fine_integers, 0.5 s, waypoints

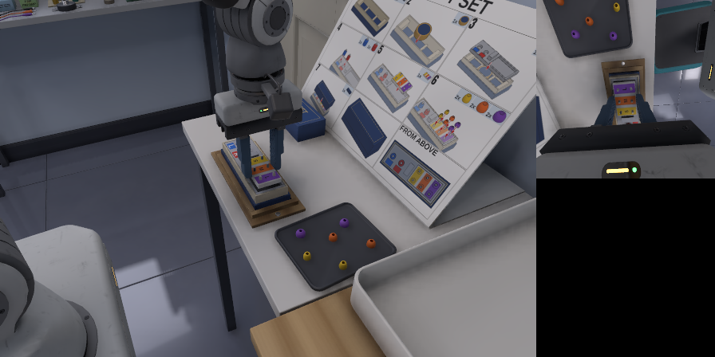R 423 103 59, 0 0 -100, -100 6 0, 37. Camera 225 -323 417, 34 69 -64, 89 -46 -2
42281,10321,5877,21516,-22890,-14,3682

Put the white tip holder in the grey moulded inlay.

42045,10454,5301,21521,-22917,918,2950
